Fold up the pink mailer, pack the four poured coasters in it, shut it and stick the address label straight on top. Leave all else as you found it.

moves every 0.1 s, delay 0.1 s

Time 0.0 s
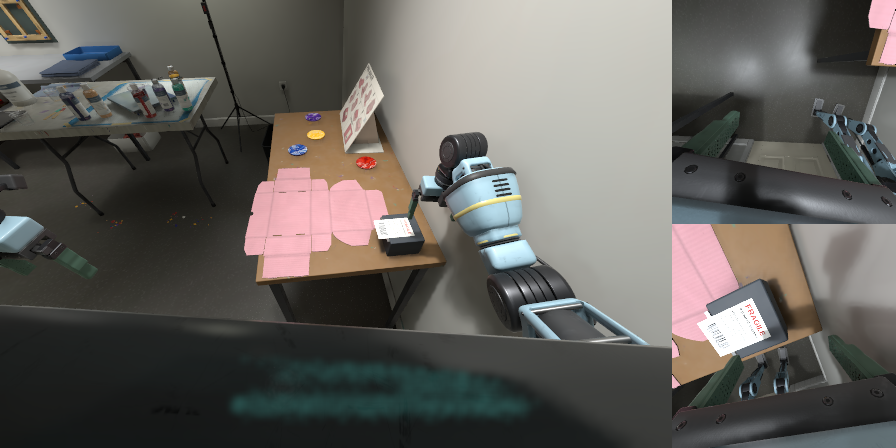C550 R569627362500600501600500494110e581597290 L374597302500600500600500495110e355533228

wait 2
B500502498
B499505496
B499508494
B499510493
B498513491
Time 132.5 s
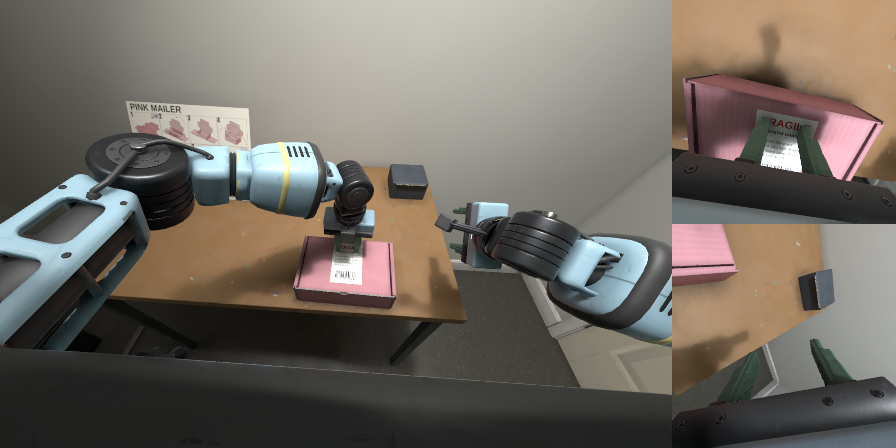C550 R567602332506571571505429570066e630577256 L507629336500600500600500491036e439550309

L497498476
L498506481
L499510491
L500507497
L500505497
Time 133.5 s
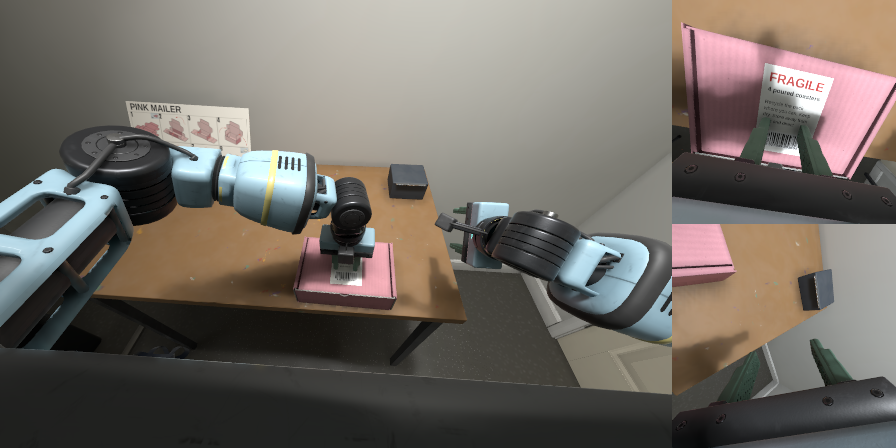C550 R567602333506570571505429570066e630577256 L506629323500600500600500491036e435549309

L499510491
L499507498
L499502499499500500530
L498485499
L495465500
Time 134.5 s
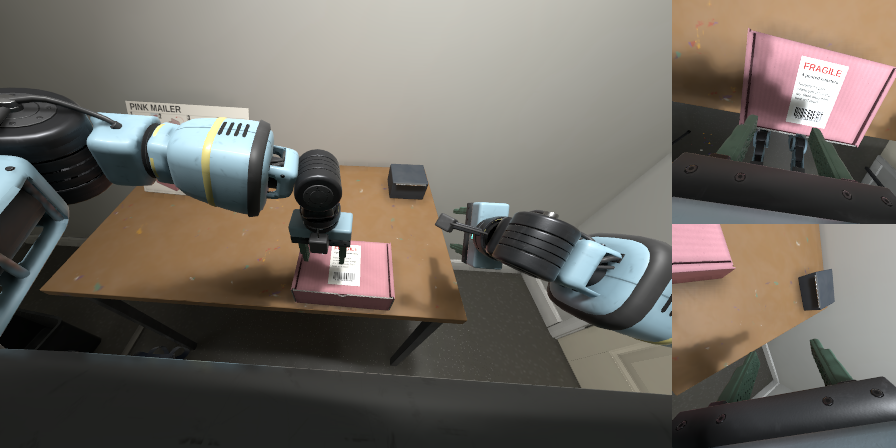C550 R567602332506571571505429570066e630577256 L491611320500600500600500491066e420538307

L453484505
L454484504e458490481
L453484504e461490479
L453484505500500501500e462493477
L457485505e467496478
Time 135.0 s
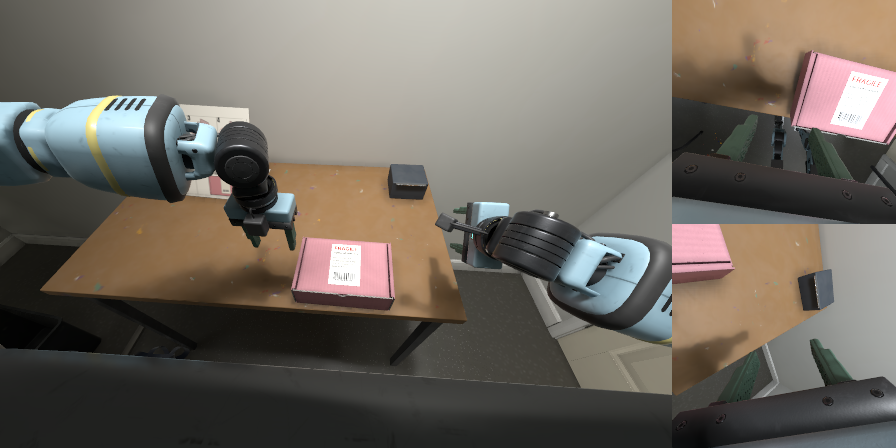C550 R567602332506571571505429570066e630577256 L462601323500600500600500491066e392532295

L474491503
L491498501
hold
hold
hold
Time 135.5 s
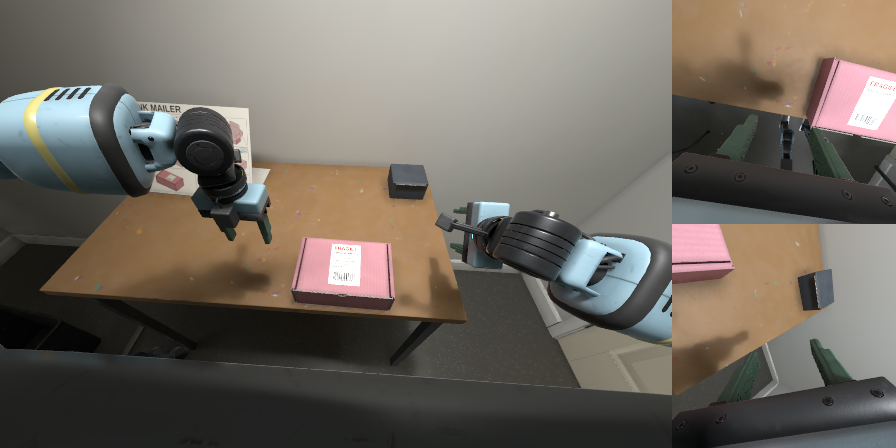C550 R567602332506571571505429570066e630577256 L455599323500600500600500491066e387532291

hold
hold
L500500500
hold
hold
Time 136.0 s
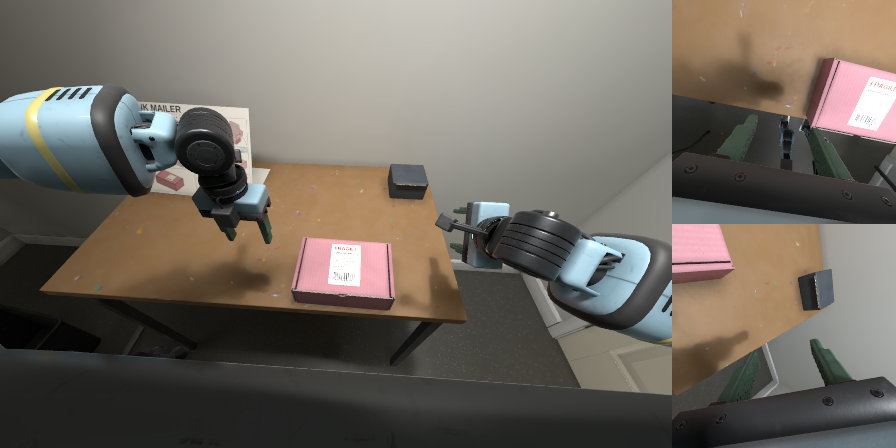C550 R567602332506571571505429570066e630577256 L455599323500600500600500491066e387532291

hold
hold
hold
hold
hold
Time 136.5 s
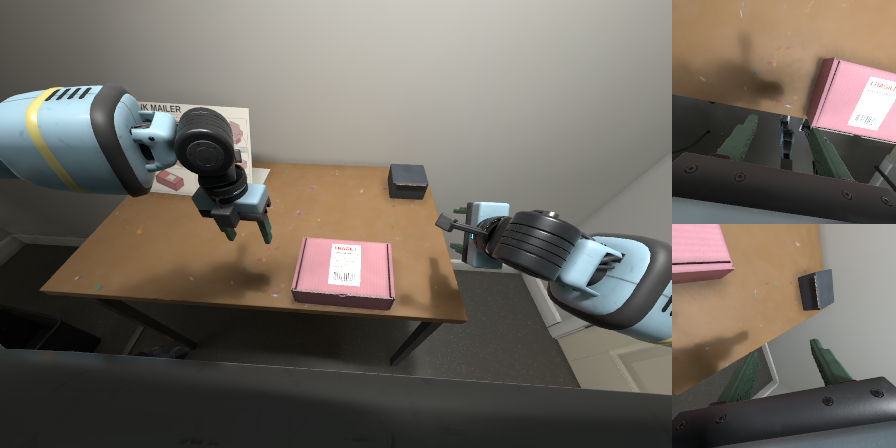C550 R567602332506571571505429570066e630577256 L455599323500600500600500491066e387532291

done
